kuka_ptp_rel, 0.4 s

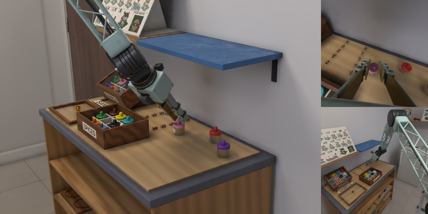R joints 38 55 91 81 33 -124, 927 -466 905, 64 18 -74, 26 -96 0, 32. Torso joints 152. Base. Camera 58 -1771 1480, 49 81 -33, 85 -53 -4

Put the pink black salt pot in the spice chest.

PTP_REL {A1 -0.02, A2 0.22, A3 -0.14, A4 -0.20, A5 -0.04, A6 0.18}
GRIP(0.0)
